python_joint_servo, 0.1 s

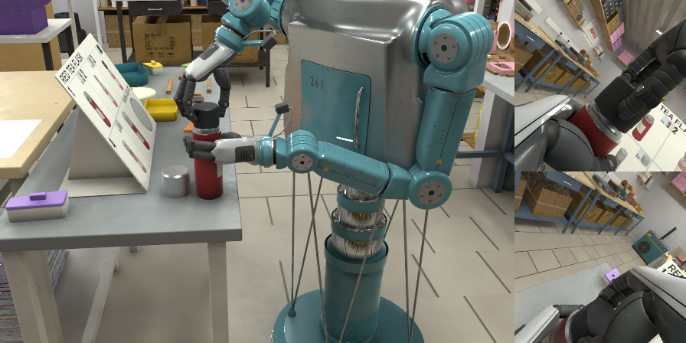R joints 138 20 -116 129 79 -77 122, 423 -84 184, 0 0 -100, 96 -27 0, 44, tips 16 17 124, 21 76 125, 3 77 125. L joints 4 -2 -38 115 12 -24 74, 424 -121 118, 18 -98 -1, -98 -18 0, 19, tips 15 -32 123, 20 -71 123, 4 -59 124. Torso joints 280. Base. Camera 1007 736 537, -59 -68 -43, -75 66 0
right.servo_j([2.410, 0.353, -2.031, 2.249, 1.388, -1.346, 2.131])
right.gripper.move(0.044)
right.move_thumb(0.016, 0.017, 0.124)
right.move_index(0.021, 0.076, 0.125)
right.move_middle(0.003, 0.077, 0.125)
left.servo_j([0.073, -0.029, -0.667, 2.004, 0.208, -0.414, 1.298])
left.gripper.move(0.019)
left.move_thumb(0.015, -0.032, 0.123)
left.move_index(0.020, -0.071, 0.123)
left.move_middle(0.004, -0.059, 0.124)
torso.move(0.280)
base.move(0.000, 0.000, 0.000)

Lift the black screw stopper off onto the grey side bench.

right.servo_j([2.400, 0.564, -2.063, 2.337, 1.226, -1.070, 1.644])
right.gripper.move(0.029)
right.move_thumb(0.018, 0.050, 0.114)
right.move_index(0.020, 0.053, 0.119)
right.move_middle(0.004, 0.063, 0.121)
left.servo_j([0.073, -0.028, -0.667, 2.002, 0.210, -0.413, 1.298])
left.gripper.move(0.004)
left.move_thumb(0.016, -0.054, 0.116)
left.move_index(0.021, -0.065, 0.123)
left.move_middle(0.004, -0.050, 0.120)
